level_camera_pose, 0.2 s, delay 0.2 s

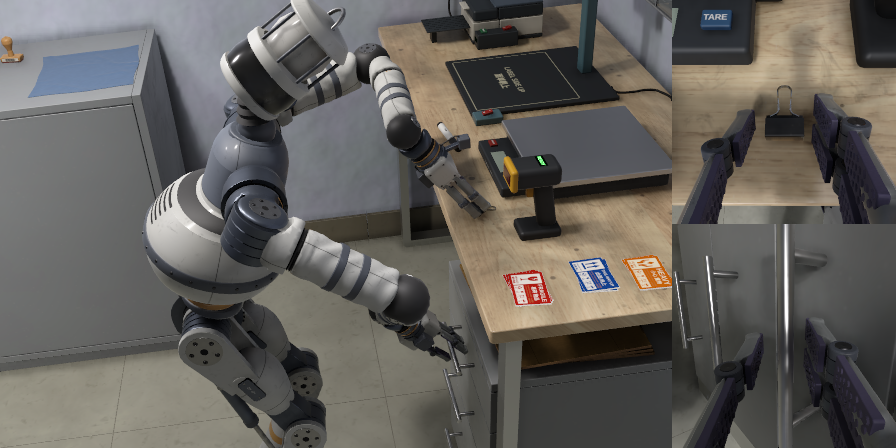R 143 1333 1442, 61 76 23, 76 -64 7, 33. L 206 998 1532, 62 79 6, 10 0 -100, 47. Camera 1359, -5 56 83, 100 9 0
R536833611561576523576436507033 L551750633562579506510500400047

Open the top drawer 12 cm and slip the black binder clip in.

R536833611561576523576436507000 L551749633562578506510500400000
